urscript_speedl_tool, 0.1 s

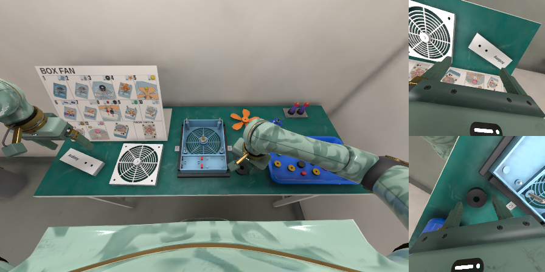R 146 522 196, 0 100 0, -78 0 62, 64. L -437 421 224, 0 100 0, -100 0 0, 110. Base. Camera 564, 0 85 53, 100 0 0

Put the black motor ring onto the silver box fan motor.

speedl(in_tool([0.005, -0.006, 0.075, 0.00, 0.00, 0.00]), a=5) # right
rq_move(106) # right
speedl(in_tool([0.000, 0.000, 0.000, 0.00, 0.00, 0.00]), a=5) # left
rq_move(0) # left
set_base([0.000, 0.000, 0.00])
